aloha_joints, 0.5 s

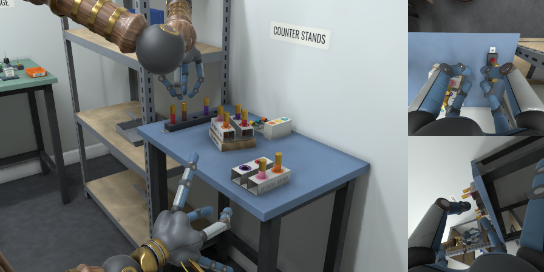R joints 93 22 -133 90 -21 19 -76, 602 59 819, 65 76 1, -70 60 -37, 40, tips 0 -30 179, 146 0 158, 0 30 179, -146 0 157. L joints -20 64 92 116 -64 -100 -101, 486 553 959, 1 0 -100, -99 12 -1, 36, tips 0 28 179, 28 0 179, 0 -28 179, -28 0 179. Torso joints 411. Base. Camera 591 -729 1366, -2 91 -40, 100 3 0
[-0.353, 1.110, 1.600, 2.027, -1.124, -1.745, -1.763, 0.18, 0.000, 0.028, 0.179, 0.028, 0.000, 0.179, 0.000, -0.028, 0.179, -0.028, 0.000, 0.179, 1.628, 0.387, -2.328, 1.571, -0.365, 0.335, -1.328, 0.20, 0.000, -0.030, 0.179, 0.146, 0.000, 0.158, 0.000, 0.030, 0.179, -0.146, 0.000, 0.157, 0.411, 0.000, 0.000, 0.000]

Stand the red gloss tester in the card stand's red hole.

[-0.236, 1.065, 1.622, 1.981, -1.077, -1.724, -1.842, 0.19, 0.000, 0.028, 0.179, 0.029, 0.000, 0.179, 0.000, -0.028, 0.179, -0.028, 0.000, 0.179, 1.628, 0.386, -2.328, 1.571, -0.365, 0.336, -1.329, 0.21, 0.000, -0.029, 0.179, 0.145, 0.000, 0.158, 0.000, 0.029, 0.178, -0.146, 0.000, 0.158, 0.412, 0.000, 0.000, 0.000]
